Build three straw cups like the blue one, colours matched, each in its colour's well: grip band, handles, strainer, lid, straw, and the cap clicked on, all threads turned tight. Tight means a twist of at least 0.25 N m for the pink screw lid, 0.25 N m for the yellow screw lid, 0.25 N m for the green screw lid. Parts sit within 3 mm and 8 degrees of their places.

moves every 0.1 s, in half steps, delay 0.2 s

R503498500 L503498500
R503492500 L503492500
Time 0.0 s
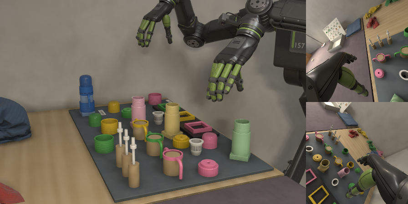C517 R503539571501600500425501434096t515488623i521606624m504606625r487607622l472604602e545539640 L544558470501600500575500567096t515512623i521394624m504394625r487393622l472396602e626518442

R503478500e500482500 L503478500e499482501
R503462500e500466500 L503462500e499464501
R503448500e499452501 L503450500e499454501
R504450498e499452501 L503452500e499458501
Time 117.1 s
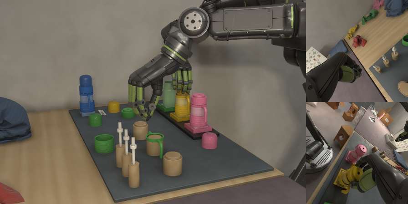C517 R528583579500600502518502402047t514516624i522577626m504578625r487570622l473572610e564515658 L494564445500600500598500519000t515459624i522449626m504450625r488449621l472447610e594509434

R503504500500564500500
R503504500501564501500
R503504500501564501500
R503504497501564501500
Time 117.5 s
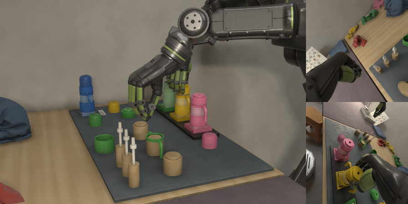C517 R527583578501600501463501407047t516516624i522577626m504578625r487570622l473572610e570510663 L494564445500600500598500519000t515459624i522449626m504450625r488449621l472447610e593509434

R501504499501564501500e497534492
R501504499501576501500
R500504500501596501500e481584467
R501504499500580503500
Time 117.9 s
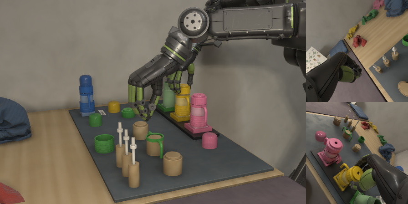C517 R527583578500600501425501434047t516516624i522577626m504578625r487570622l473572610e571512663 L494564445500600500598500519000t515459624i522449626m504450625r488449621l472447610e593509434

R501502499500538503500
hold
hold
R503498500500500500500
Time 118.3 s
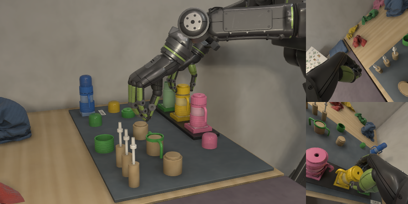C517 R527583578500600500402500480047t516516624i522577626m504578625r487570622l473572610e568525658 L494565445500600500598500519000t515459624i522449626m504450625r488449621l472447610e593509434

hold
hold
hold
R501502499501496501500t503535491i498478495m501487497
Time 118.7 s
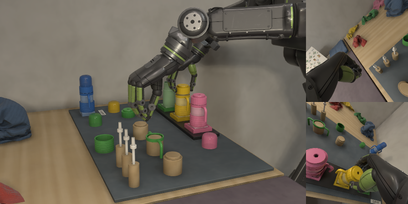C517 R527583578500600500402500480047t516516624i522577626m504578625r487570622l473572610e568525658 L494564445500600500598500519000t515459624i522449626m504450625r488449621l472447610e593509434

R500504500503492500500t501516498i499490499m500494499
R501504501501492499500t500499500i500501500m500501500
R503504500500490500500t500498500i501503500m500503500r500503500l500503500
R503502500500472500500t500496500i501505500m500505500r500505500l500505500
R503500500501448499500t500489500i500510500m500511500r500516500l500516500
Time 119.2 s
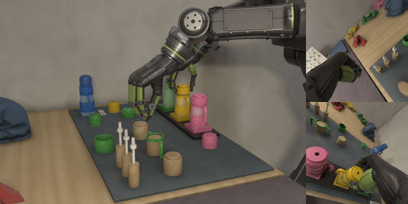C517 R527583578500600501403500476049t516515625i522578626m503578626r487570622l473572610e568524659 L494564445500600500598500519000t515459624i522449626m504450625r488449621l472447610e594509434

R504496501501434499500t499491500i499506500m500507500r500513500
R504494501499430499500t499496500m500502500r500510500
R503494500499428499500t499501500
R501496501500430500500t500502500
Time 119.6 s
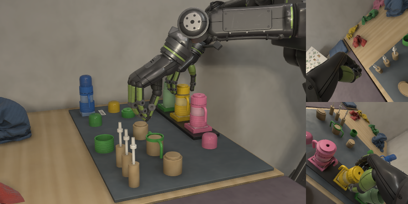C517 R528584578501600502421502439068t516505625i522587626m504588626r487584622l472588610e571514663 L494564445500600500598500519000t515459624i522449626m504450625r488449621l472447610e594509434

R500496500500434500500t500502500l500501500
R503496500500436500500
R504496498500432500500
R503496500499426499500
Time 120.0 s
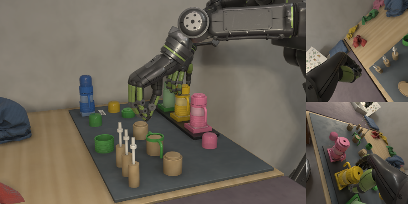C517 R527583579500600502461502408065t515507625i521587626m504586626r487587622l472589609e571512663 L494564445500600500598500519000t515459624i522449626m504450625r488449621l472447610e594509434

R504496498499420499500e466528472
R504496498500410500500
R504498498501398499500
R503498500501392499500
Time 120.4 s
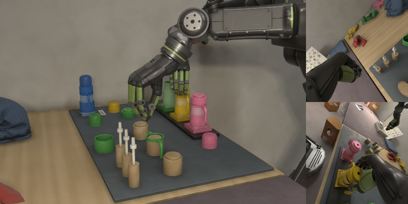C517 R527583579500600501508501400065t515507625i521587626m504586626r487587622l472589609e567516660 L494564445500600500598500519000t515459624i522449626m504450625r488449621l472447610e594509434

R501496501501390499500
R503498503501390499500e438520423
R503498500501392499500
R501496501503428500500
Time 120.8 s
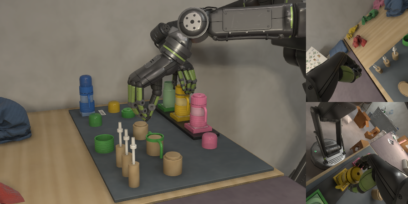C517 R527583579500600501577500436065t515507625i521587626m504586626r487587622l473589609e555525647 L494565445500600500598500519000t515459624i522449626m504450625r488449621l472447610e594509434

R501498501503472500500
R503500503501494501500
hold
hold
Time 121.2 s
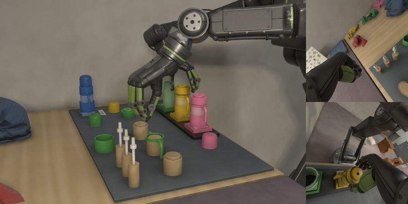C517 R527583579501600501599499484065t515507625i521587626m504586626r487587622l473589609e547527637 L494565445500600500598500519000t515459624i522449626m504450625r488449621l472447610e594509434

Rm500499500r500499500
R501498499500504500500t500504500i500496500m500495500r500496500l500497500
R503498500500508500500l500497500
R503498500500508500500t500504500i500496500m500495500r500495500l500499499
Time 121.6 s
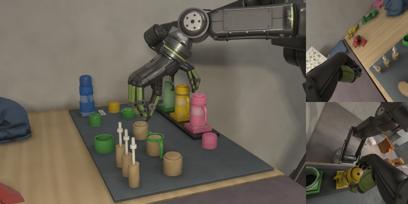C517 R527583579500600501599500484064t515507625i521586626m504586626r487586622l473588609e547527637 L494564445500600500598500519000t515459624i522449626m504450625r488449621l472447610e594509434

R503498500500506500500t500504500i500495500m500494500r500495500
R503498500501506501500t500504500i500495500m500494500r500495500l499503498
Rt500504500i500495500m500494500r500495500l499507498
R503498500500504500500t500499500i500495500m500499500r500494500l499508498
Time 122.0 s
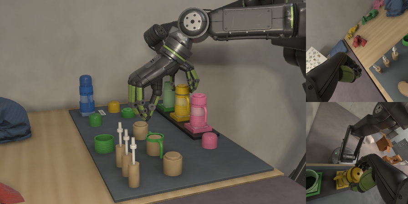C517 R527583579501600501598500479053t515512625i521580626m504578626r487580622l474583611e548527638 L494564445500600500598500519000t515459624i522449626m504450625r488449621l472447610e594509434

R503498500500506500500i500494500r500494500
R501498501500506500500t501515498i500493499m501495498
R501498501499508501500t502532493i499487497m501491497r500497500l500501500
R501498499499522501500t504542488i499481495m501488497l500498501
